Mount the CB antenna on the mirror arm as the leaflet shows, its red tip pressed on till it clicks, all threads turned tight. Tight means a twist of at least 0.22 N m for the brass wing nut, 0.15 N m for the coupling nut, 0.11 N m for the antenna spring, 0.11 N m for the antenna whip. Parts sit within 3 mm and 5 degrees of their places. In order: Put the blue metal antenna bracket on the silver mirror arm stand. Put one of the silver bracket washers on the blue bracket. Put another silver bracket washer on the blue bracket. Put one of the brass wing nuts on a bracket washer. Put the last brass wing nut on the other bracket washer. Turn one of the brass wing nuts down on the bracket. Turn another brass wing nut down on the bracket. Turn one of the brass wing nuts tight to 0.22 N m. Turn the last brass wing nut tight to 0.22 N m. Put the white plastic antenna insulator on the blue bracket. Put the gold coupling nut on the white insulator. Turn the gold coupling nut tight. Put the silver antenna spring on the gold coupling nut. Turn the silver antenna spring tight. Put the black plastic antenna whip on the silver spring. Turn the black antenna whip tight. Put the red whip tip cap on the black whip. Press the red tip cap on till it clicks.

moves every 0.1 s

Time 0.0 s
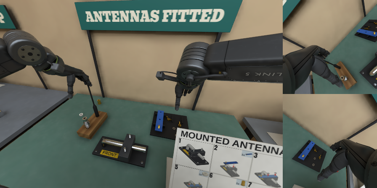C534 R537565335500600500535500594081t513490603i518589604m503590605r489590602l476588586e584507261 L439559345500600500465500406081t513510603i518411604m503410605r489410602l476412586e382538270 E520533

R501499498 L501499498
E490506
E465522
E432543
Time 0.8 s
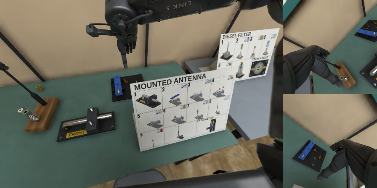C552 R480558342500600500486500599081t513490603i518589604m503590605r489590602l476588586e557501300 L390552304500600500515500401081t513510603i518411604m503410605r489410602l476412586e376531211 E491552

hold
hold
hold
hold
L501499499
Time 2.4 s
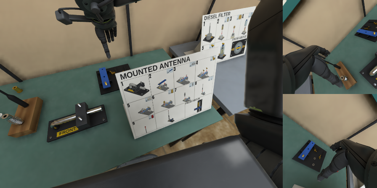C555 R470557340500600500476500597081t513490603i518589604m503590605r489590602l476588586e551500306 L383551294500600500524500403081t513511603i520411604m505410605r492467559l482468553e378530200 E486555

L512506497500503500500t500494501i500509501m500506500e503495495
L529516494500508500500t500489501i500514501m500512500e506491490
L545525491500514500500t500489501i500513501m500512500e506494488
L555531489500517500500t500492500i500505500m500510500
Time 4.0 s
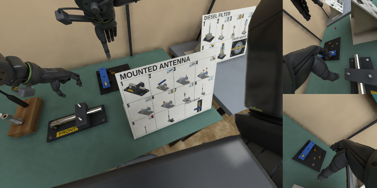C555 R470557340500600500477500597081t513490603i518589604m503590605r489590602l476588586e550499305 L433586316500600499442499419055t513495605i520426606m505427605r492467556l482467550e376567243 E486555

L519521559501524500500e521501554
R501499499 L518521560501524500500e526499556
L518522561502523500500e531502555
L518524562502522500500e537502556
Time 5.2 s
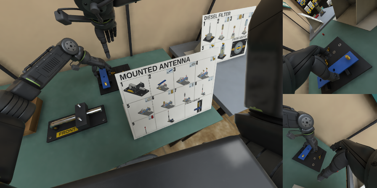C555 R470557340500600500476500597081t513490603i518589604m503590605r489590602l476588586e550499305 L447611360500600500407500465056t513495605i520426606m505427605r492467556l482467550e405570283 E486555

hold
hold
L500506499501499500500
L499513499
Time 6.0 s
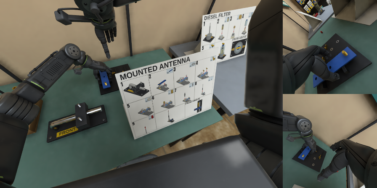C555 R470557340500600500476500597081t513490603i518589604m503590605r489590602l476588586e550499305 L446618361500600500407500464056t513495605i520426606m505427605r492467556l482467550e406573283 E486555

hold
hold
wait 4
L501499498
hold
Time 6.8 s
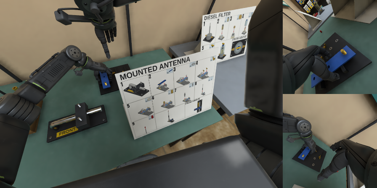C555 R470557340500600500476500597081t513490603i518589604m503590605r489590602l476588586e550499305 L446619361500600500407500464056t513495605i520426606m505427605r492467556l482467550e407574283 E486555

hold
hold
Lt500497500i500502500m500503500
Lt500495500i500504500m500505500
Lm500505500
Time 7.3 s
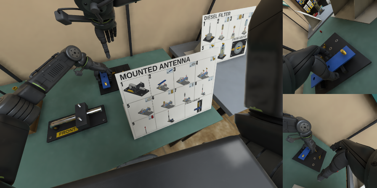C555 R470557340500600500476500597081t513490603i518589604m503590605r489590602l476588586e550499305 L446619361500600500407500464050t513492605i520429606m505430605r492467556l482467550e406574282 E486555

Lt500496500i500504500m500505500
Lt500496500i500504500m500505500
Lt500496500i500504500m500505500
Lt500496500i500505500m500505500
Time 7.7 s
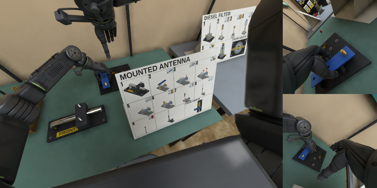C555 R470557340500600500476500597081t513490603i518589604m503590605r489590602l476588586e550499305 L446619361500600500407500464040t513487605i520434606m505435605r492467556l482467550e406574282 E486555

Lt500496500i500505500m500502500
Lt500496500i500506500m500499500
Lt500501500i500503500
Lt500492499i500504499m500505499r500499499
Lt501483497i499508498m500509498r500500498l500500498
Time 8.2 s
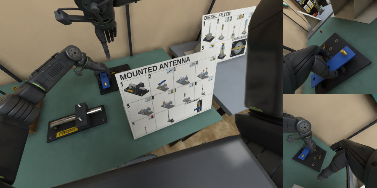C555 R470557340500600500476500597081t513490603i518589604m503590605r489590602l476588586e550499305 L446619361500600500407500464038t513487605i520437606m505436605r492467555l482467550e406574282 E486555

Lt502476494i499511498m500512497r500500497l501500498
Li499511498
Lt502476494i499512498m499512497r500500498l501500498
Lt502477494i499513497r500500498
Lr500500498l500500498
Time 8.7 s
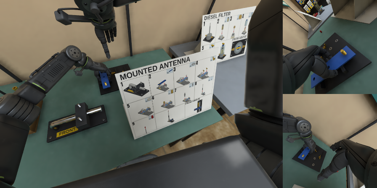C555 R470557340500600500476500597081t513490603i518589604m503590605r489590602l476588586e550499305 L446619361500600500407500464035t513485605i520438605m505438605r492467552l483467547e406574282 E486555

hold
Lr500500498l500500498
L501493498
L501484498
L497471494r500499498l500499498
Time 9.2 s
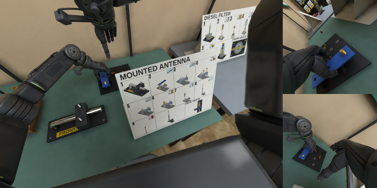C555 R470557340500600500476500597081t513490603i518589604m503590605r489590602l476588586e550499305 L446617360500600500407500464035t513485605i520438605m505438605r492467550l482467545e406573282 E486555

L490459486e480478493
L483454474e467473481
L479457460e459477469
L480465447r500499499l500499500e457485460
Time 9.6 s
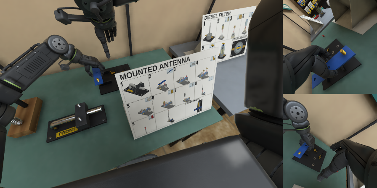C555 R470557340500600500476500597081t513490603i518589604m503590605r489590602l476588586e550499305 L441603352500600501407500464035t513485605i520438605m505438605r492466548l482466543e397566277 E486555

L485473438e458492453
L491479433e462494451
L496483430e466492450
L500485429r499499499
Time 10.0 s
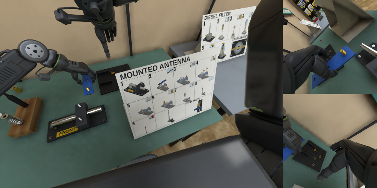C555 R470557340500600500476500597081t513490603i518589604m503590605r489590602l476588586e550499305 L438596331499600502407500464035t513485605i520438605m505438605r492465547l482465543e383563261 E486555

L502487429
L503489428
L504491428
L504495429
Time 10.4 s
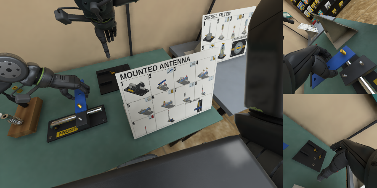C555 R470557340500600500476500597081t513490603i518589604m503590605r489590602l476588586e550499305 L438593308499600502407500464035t513485605i520438605m505438605r491464547l482465543e375560244 E486555

L504500430
L504509441
L504519458
L503521476
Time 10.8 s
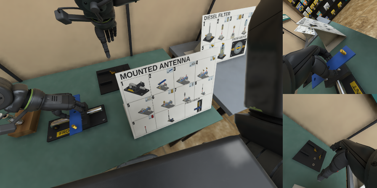C555 R470556340500600500476500597081t513490603i518589604m503590605r489590602l476588586e550499306 L439596291500600501407500464035t513485605i520438605m505438605r491464547l482465543e372557227 E486555

L502515489
hold
hold
hold
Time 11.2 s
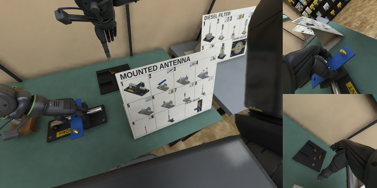C555 R470557340500600500476500597081t513490603i518589604m503590605r489590602l476588586e550499305 L439599289500600501407500464035t513485605i520438605m505438605r491464547l482465543e372557224 E486555

hold
L501504499501500500500
L501508500503501501500
L501510500
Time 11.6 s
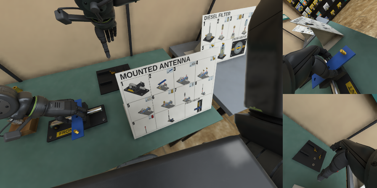C555 R470557340500600500476500597081t513490603i518589604m503590605r489590602l476588586e550499305 L439601289500600502406500465035t513485605i520438605m505438605r491464547l482465543e372557224 E486555

L501509499
L501508499t501477494m500512496
L502508499
L501509499
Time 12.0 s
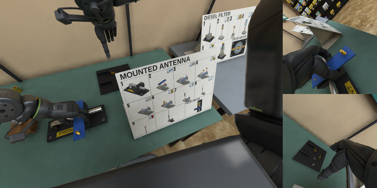C555 R470557340500600500476500597081t513490603i518589604m503590605r489590602l476588586e550499305 L439604289499600503406500465035t513485605i520438605m505438605r491464547l482465543e372558223 E486555

L501509499
L501508499
L501508499
hold
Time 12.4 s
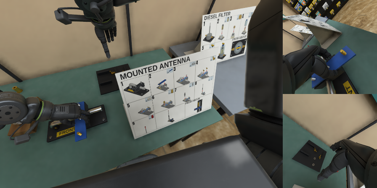C555 R470557340500600500476500597081t513490603i518589604m503590605r489590602l476588586e550499305 L439607289499600503406501465035t513485605i520438605m505438605r491464547l482465543e372558223 E486555

L501503499
hold
hold
L501497499499499501500
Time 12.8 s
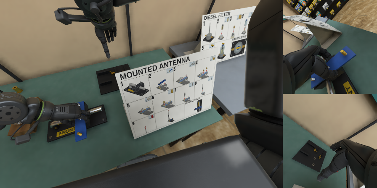C555 R470557340500600500476500597081t513490603i518589604m503590605r489590602l476588586e550499305 L439607289500600503406501465035t512485605i520438605m505438604r491464547l482465543e372558223 E486555

L501493499
L501489499
L501485499499499501500
L501484499
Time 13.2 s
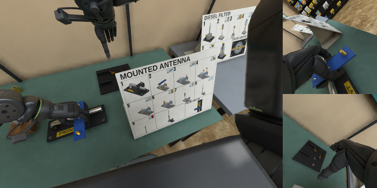C555 R470557340500600500476500597081t513490603i518589604m503590605r489590602l476588586e550499305 L439604289499600502407500464035t512485605i520438605m505438605r491464547l482465543e372558223 E486555

L502485500498500500500
L502489499
L501494500499500500500
L501497499
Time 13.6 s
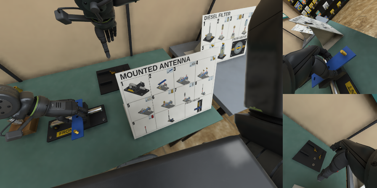C555 R470557340500600500476500597081t513490603i518589604m503590605r489590602l476588586e550499305 L439601289499600501407499464035t512485605i520438605m505438605r491464547l482465543e372557224 E486555

hold
Lt503476494i498511498
hold
L501500499501499500500
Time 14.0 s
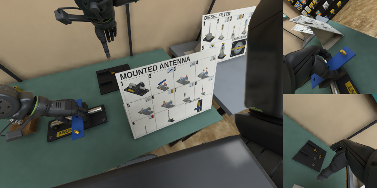C555 R470557340500600500476500597081t513490603i518589604m503590605r489590602l476588586e550499305 L439601289499600501407499464035t513485605i519438605m505438605r491464547l482465543e372557224 E486555

L502501500503498500500
L502502499503498501500
L502502499503499501500
L501503499
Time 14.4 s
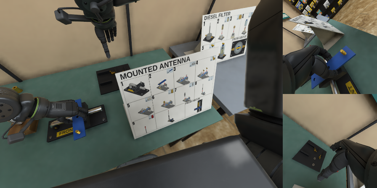C555 R470557340500600500476500597081t513490603i518589604m503590605r489590602l476588586e550499305 L439601289498600504407500462035t513485605i519438605m505438605r491464547l482465543e372557223 E486555

L501504499
L501505499
L501506499
L501507499
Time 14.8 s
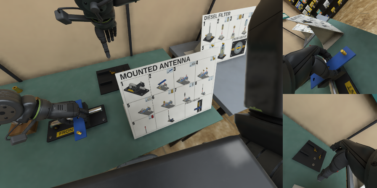C555 R470557340500600500476500597081t513490603i518589604m503590605r489590602l476588586e550499305 L439604289498600504407500462035t513485605i519438605m505438605r491464547l482465543e372557223 E486555

L501508499
L501509499
L501509499
L501507499
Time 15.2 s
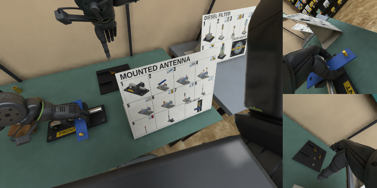C555 R470557340500600500476500597081t513490603i518589604m503590605r489590602l476588586e550499305 L439607289498600504407500462035t513485605i519438605m505438605r491464547l482465543e372558223 E486555

L501504499
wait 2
Lm500510498
hold
L501501499
L501499500498500500500
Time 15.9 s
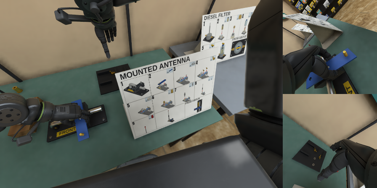C555 R470557340500600500476500597081t513490603i518589604m503590605r489590602l476588586e550499305 L439607290498600505407500462035t513485605i519438605m505438604r491464547l482465543e372558223 E486555

L502496500496500500500
L502494501494500499500
L502492501493501498500
L501491501492501497500
